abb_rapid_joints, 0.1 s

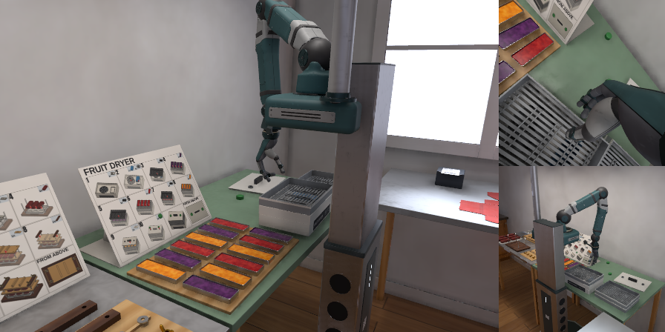R joints 34 54 138 -13 -35, 246 -132 162, -59 -3 -81, 81 2 -59, 38, tips 15 16 126, 23 81 128, 7 59 118. Torso joints 948. Base. Camera -325 1082 548, 47 -84 -26, -87 -50 2
MoveAbsJ [33.5,53.7,138.3,-13.4,-35.4], vmax, fine, tool0;
g_MoveTo 38.4;
Set_thumb [14.7,16.1,125.9];
Set_index [22.8,80.6,127.7];
Set_middle [7.0,58.5,117.8];
Set_torso [948.1];
Set_base [0.0,0.0,0.0];

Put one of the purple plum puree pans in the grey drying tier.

g_MoveTo 68.7;
Set_thumb [14.7,-11.9,122.9];
Set_index [15.8,103.6,124.7];
Set_middle [5.0,44.5,78.8];
